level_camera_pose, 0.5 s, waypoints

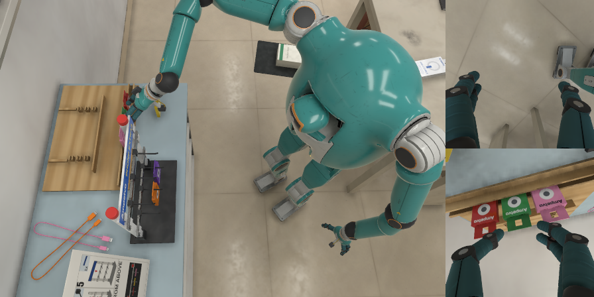R -319 1008 583, -71 70 -4, -9 -14 -99, 54, tips 0 -35 146, 12 36 147, -12 36 147. L 572 1565 213, 0 100 0, -55 0 84, 126, tips 0 75 145, 12 -74 147, -12 -74 147. Base. Camera 1916, 2 92 40, 100 -3 0
R420752396429570496491486401054t500500500i500500500m500500500 L643891303500600500445500584126t500500500i500500500m500500500 B500500500

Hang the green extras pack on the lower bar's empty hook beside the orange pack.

R415757396429570497491487401054t500499500i500501500m500500499
